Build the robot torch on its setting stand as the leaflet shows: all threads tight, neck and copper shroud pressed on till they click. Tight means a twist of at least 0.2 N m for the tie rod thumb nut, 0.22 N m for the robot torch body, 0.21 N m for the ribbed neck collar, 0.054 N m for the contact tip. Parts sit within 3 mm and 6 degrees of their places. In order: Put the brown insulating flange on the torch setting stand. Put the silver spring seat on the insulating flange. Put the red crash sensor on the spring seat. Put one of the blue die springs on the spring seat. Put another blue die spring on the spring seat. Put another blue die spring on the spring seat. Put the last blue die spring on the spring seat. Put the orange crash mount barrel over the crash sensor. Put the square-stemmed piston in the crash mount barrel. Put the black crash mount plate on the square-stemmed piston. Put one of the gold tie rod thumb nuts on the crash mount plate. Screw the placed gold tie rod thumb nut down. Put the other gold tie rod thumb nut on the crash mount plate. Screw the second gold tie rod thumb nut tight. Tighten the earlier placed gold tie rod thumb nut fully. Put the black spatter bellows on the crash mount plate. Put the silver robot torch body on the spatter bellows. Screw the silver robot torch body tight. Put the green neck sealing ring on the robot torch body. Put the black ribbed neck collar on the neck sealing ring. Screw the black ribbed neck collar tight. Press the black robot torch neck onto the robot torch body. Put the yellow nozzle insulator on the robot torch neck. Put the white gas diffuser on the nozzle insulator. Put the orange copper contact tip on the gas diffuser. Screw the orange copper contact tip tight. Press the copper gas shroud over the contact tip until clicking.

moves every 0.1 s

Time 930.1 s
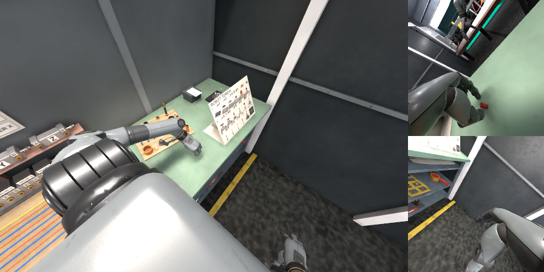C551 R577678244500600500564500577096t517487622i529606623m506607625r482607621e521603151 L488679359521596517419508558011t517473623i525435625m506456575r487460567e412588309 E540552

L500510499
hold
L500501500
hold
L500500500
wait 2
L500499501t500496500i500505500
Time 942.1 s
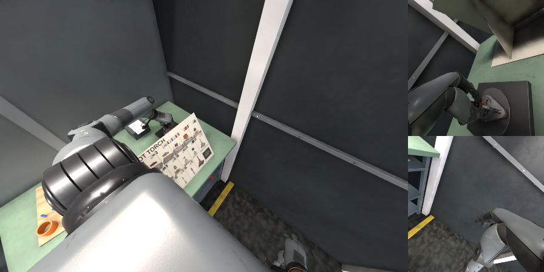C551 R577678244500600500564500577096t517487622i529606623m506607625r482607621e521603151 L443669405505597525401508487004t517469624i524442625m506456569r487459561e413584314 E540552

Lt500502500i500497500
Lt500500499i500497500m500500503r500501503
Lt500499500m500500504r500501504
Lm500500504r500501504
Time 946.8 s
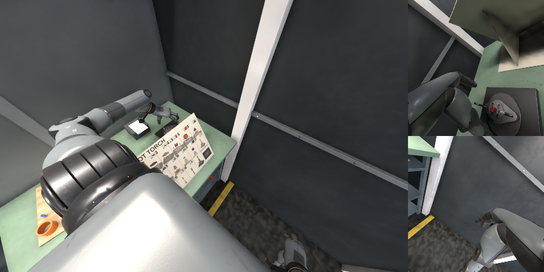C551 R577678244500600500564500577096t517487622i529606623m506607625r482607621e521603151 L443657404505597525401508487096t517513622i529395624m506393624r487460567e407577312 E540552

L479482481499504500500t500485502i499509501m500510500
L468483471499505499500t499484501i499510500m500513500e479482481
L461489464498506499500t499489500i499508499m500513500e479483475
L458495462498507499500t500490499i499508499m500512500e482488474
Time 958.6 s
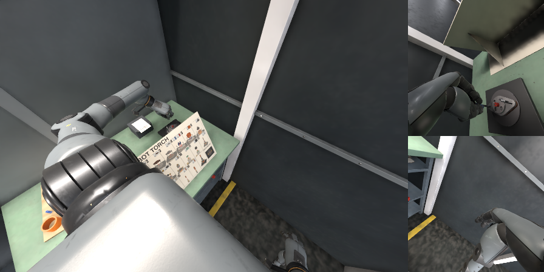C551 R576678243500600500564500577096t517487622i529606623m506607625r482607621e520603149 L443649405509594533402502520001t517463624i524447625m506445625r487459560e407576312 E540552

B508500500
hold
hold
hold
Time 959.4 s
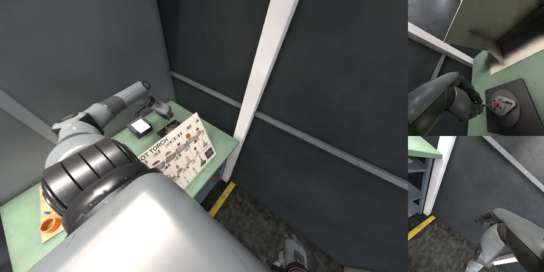C551 R577678244500600500564500577096t517487622i529606623m506607625r482607621e521603151 L443650404506595529401501516001t517463624i524447625m506445625r487459560e409576315 E540552

L496517497488491504500
L496521497488491504500
L498519498491493503500
L499514499495496502500
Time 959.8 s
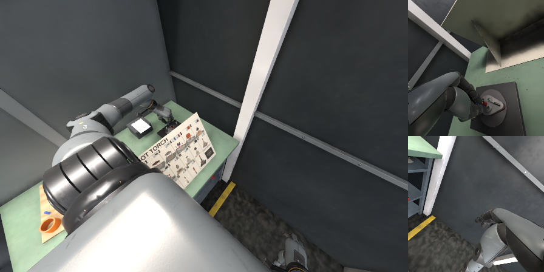C551 R577678244500600500564500577096t517487622i529606623m506607625r482607621e521603151 L441659403499599514400498505001t517463624i524447625m506445625r487459560e414578318 E540552

L499507499t499496498
hold
L500499499
hold
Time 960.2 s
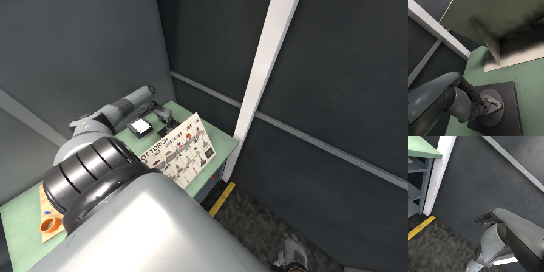C551 R577678244500600500564500577096t517487622i529606623m506607625r482607621e521603151 L441660403498599514400498505001t517463623i524447625m506445625r487459560e415579319 E540552

Lt500497499
hold
L500500500
Lt501496499r500500501
L500501500
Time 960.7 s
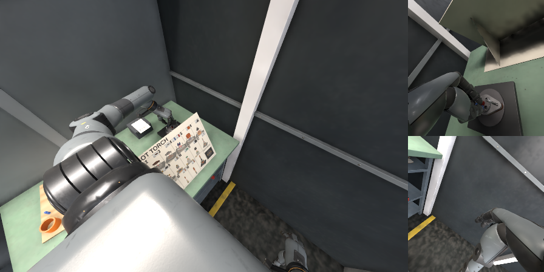C551 R577678244500600500564500577096t517487622i529606623m506607625r482607621e521603151 L441660403498599514400498505001t517464623i524447625m506445625r487459561e415579319 E540552

L502505501497500502500
L504509503494500504500
L505510504493499506500
L505508503493499506500
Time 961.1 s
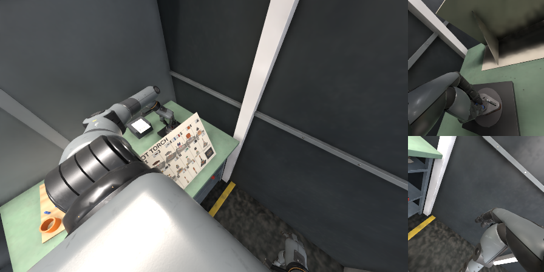C551 R577678244500600500564500577096t517487622i529606623m506607625r482607621e521603151 L442663403492600505400492505001t517464623i524447625m506445625r487459561e421581323 E540552

L504505502495500504500
L502503501497500503500
L500502501
hold
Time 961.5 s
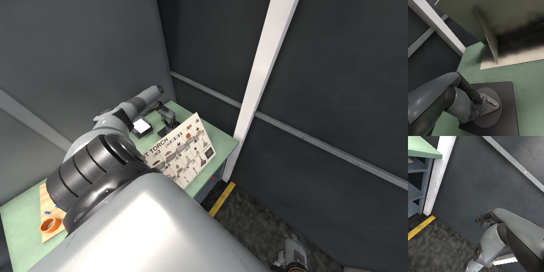C551 R577678244500600500564500577096t517487622i529606623m506607625r482607621e521603151 L443665404488599501401488505001t517464623i524447625m506445625r487459561e427581327 E540552

hold
hold
hold
L501500500t500496499m500504498
L501501501r500500499
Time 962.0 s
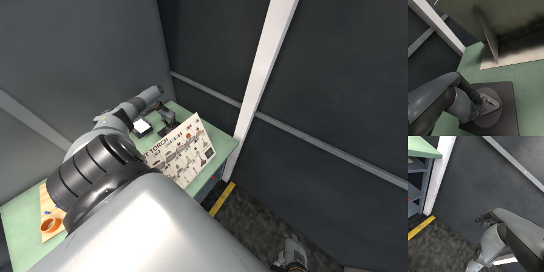C551 R577678244500600500564500577096t517487622i529606623m506607625r482607621e521603151 L443665404488599501401488505001t517464623i524447625m506446624r487459561e427582327 E540552

L501502501
L502502501m500503499
L501502501
L501501501
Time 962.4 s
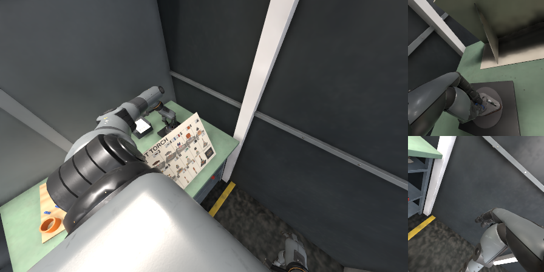C551 R577678244500600500564500577096t517487622i529606623m506607625r482607621e521603151 L444666405488599501401488505001t517464623i524447625m506445625r487459560e428582328 E540552

L501501501
hold
L500501499502500497500
L498501498505500494500
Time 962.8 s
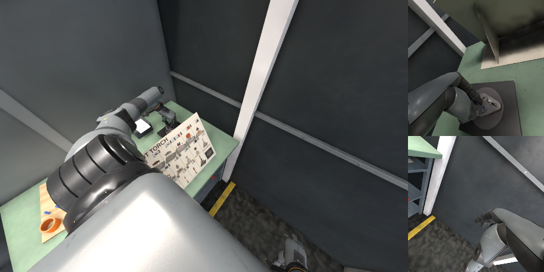C551 R577678244500600500564500577096t517487622i529606623m506607625r482607621e521603151 L444666405491600504401491505001t517464623i524447625m506445625r487459560e428582327 E540552

L497501497506500494500
L497501497506500494500
L497501498505500494500
L498501498504500496500
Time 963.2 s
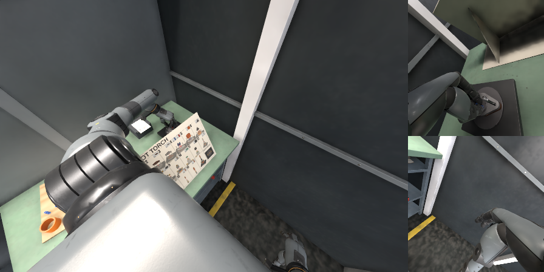C551 R577678244500600500564500577096t517487622i529606623m506607625r482607621e521603151 L443667404500599512400500504001t517464623i524447625m506445625r487459560e423584323 E540552

L499501499502500498500
hold
hold
hold
Lt500498500m500502500
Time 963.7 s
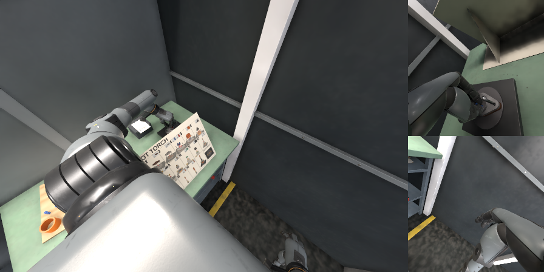C551 R577678244500600500564500577096t517487622i529606623m506607625r482607621e521603151 L443667404501599513400501504001t517464623i524447625m506445625r487459560e422584322 E540552

Lt500499500i500501500m500501500
Lt500501500i500499500m500499500
Lt500501500i500498500m500498500
Lt500502500i500497500m500497500
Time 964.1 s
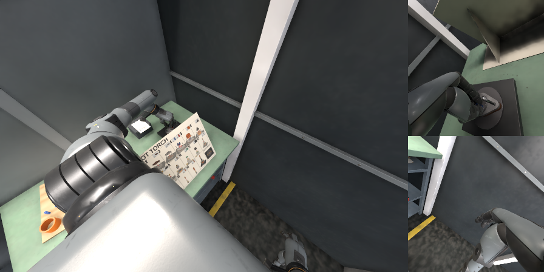C551 R577678244500600500564500577096t517487622i529606623m506607625r482607621e521603151 L443667404501599513400501504003t517465624i524447625m506444625r487459560e422584322 E540552

Lt500503500i500496500m500497500
Lt500504500i500496500m500495500
Lt500501500m500495500
Lt500499500
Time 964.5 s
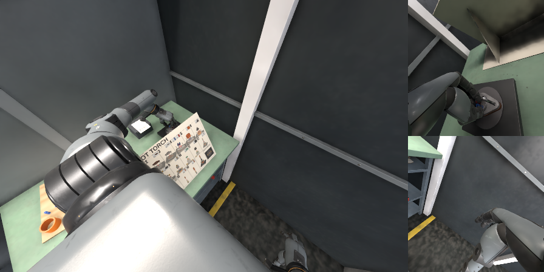C551 R577678244500600500564500577096t517487622i529606623m506607625r482607621e521603151 L443667404501599513400500504011t517469624i524442625m506441624r487459560e422584322 E540552

Lm500496500
hold
hold
Lm500498502
